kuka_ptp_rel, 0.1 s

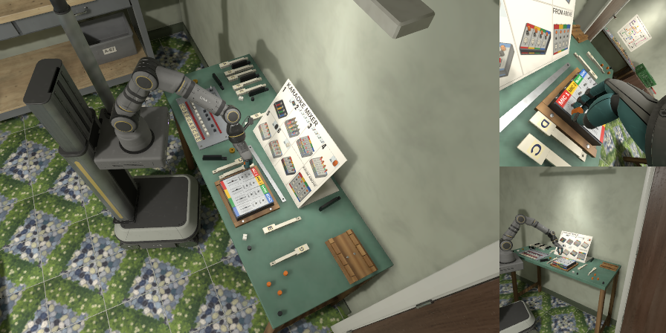R joints 1 25 -10 100 -41 42 85, 521 -164 89, 0 0 -100, 38 -93 -1, 7, tips 12 27 104, 20 46 105, 5 48 105. Torso joints 502. Base. Camera 489 -870 1247, 3 51 -86, 100 -5 1

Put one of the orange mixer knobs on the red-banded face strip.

PTP_REL {A1 0.49, A2 0.58, A3 0.12, A4 -0.34, A5 -0.10, A6 -0.40, A7 -0.08}
GRIP(0.0)
